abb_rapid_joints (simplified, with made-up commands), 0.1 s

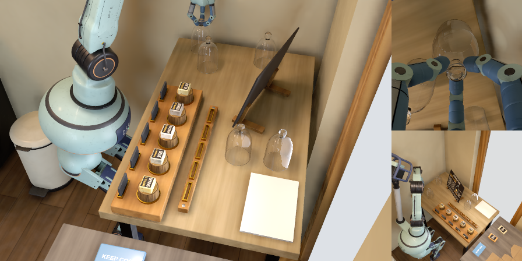R joints -52 4 107 -6 62 14, 251 326 127, -4 5 -100, 77 64 0, 18, tips 0 -18 146, 15 9 146, -14 7 146. Torso joints 149. Base. Camera 555 -1059 1013, -16 67 -72, 97 23 0
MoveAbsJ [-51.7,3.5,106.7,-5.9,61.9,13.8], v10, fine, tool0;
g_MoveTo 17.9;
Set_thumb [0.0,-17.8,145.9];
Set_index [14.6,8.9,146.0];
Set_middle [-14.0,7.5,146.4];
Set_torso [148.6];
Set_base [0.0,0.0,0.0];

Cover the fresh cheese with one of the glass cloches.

MoveAbsJ [-51.7,3.5,106.7,-5.9,62.0,13.8], v10, fine, tool0;
g_MoveTo 2.9;
Set_thumb [0.0,-1.4,137.8];
Set_index [-4.7,-2.5,133.5];
Set_middle [6.0,-3.9,133.6];
Set_base [0.1,-0.1,0.0];
